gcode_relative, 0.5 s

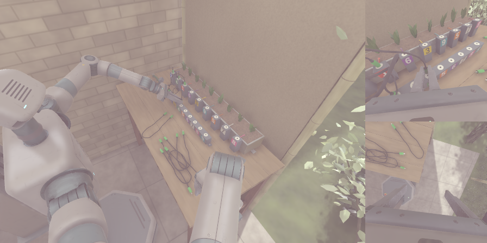R 407 -445 260, 0 0 -100, 0 -100 0, 128. L 757 225 87, 68 -46 -57, -56 -83 0, 12. Base. Camera 219 -554 885, 40 56 -73, 81 -59 -1

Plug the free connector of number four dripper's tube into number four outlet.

T2 G91 G1 X-3.2 Y-1.0 Z-18.3 A0.3 B0.6 C2.0 S0.0
